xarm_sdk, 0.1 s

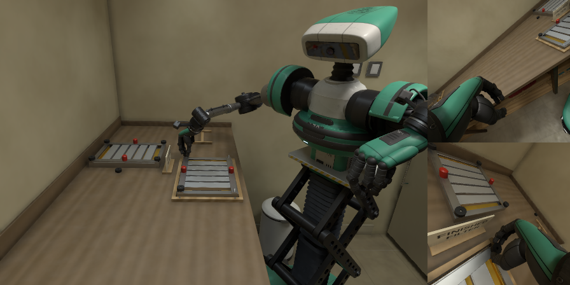R 355 -484 55, 1 0 -100, 6 -100 0, 21, tips 15 27 124, 24 61 125, 6 65 125, -10 43 56, -22 42 51. L 328 310 284, -1 0 -100, -88 48 1, 16, tips 15 -31 125, 23 -61 126, 7 -62 126, -10 -40 66, -21 -39 59. Base. Camera 844 552 573, -49 -79 -38, -86 52 3
right.set_servo_cartesian([354.5, -484.5, 55.1, -179.9, -0.7, 3.3])
right.set_gripper_position(189)
right.move_thumb(15.0, 26.6, 124.2)
right.move_index(24.3, 60.7, 125.2)
right.move_middle(5.9, 65.3, 124.6)
right.move_ring(-10.3, 42.9, 56.1)
right.move_little(-21.9, 41.7, 51.1)
left.set_servo_cartesian([327.6, 309.6, 284.4, 179.3, -0.4, -118.6])
left.set_gripper_position(138)
left.move_thumb(15.5, -31.2, 124.8)
left.move_index(23.3, -61.5, 125.7)
left.move_middle(6.7, -62.0, 125.6)
left.move_ring(-10.0, -40.1, 65.9)
left.move_little(-21.5, -39.2, 59.1)
base.move(0.0, 0.0, 0.0)

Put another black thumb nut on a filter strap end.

right.set_servo_cartesian([352.7, -483.6, 54.4, -179.9, -0.8, 28.0])
right.set_gripper_position(222)
right.move_thumb(14.5, 24.2, 124.2)
right.move_index(24.3, 64.2, 125.1)
right.move_middle(5.9, 69.4, 124.6)
right.move_ring(-10.6, 42.4, 55.6)
right.move_little(-21.4, 41.1, 51.5)
left.set_servo_cartesian([327.1, 309.9, 284.4, 179.4, -0.4, -118.6])
left.set_gripper_position(139)
left.move_thumb(15.3, -31.4, 125.0)
left.move_middle(6.7, -62.0, 125.7)
left.move_ring(-10.0, -40.0, 65.9)
left.move_little(-21.2, -39.2, 58.5)
